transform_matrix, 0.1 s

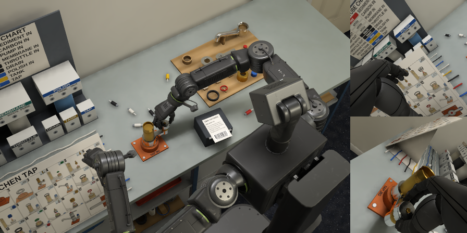R 485 79 108, 0 0 -100, 22 98 0, 30, tips 12 18 104, 19 60 105, 6 60 105, -9 36 47, -18 35 43. L 394 410 301, 0 0 -100, -100 0 0, 81, tips 13 10 103, 18 -89 104, 3 -90 105, -11 -90 102, -24 -88 86. Base. Camera -259 667 1597, 42 -36 -83, -65 -76 1
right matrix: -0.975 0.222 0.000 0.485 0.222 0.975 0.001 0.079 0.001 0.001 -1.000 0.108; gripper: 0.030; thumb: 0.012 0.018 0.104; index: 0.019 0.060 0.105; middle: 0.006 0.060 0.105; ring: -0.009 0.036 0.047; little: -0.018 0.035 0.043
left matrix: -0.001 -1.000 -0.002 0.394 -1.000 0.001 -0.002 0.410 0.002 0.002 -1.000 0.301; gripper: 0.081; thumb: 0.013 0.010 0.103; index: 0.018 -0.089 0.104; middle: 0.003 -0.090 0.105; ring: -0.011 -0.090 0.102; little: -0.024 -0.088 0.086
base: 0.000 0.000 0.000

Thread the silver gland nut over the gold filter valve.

right matrix: -0.975 0.222 0.001 0.485 0.222 0.975 0.002 0.079 0.000 0.002 -1.000 0.101; gripper: 0.014; thumb: 0.014 0.033 0.100; index: 0.018 0.051 0.103; middle: 0.006 0.053 0.103
left matrix: -0.001 -1.000 -0.001 0.394 -1.000 0.001 -0.001 0.410 0.001 0.001 -1.000 0.301
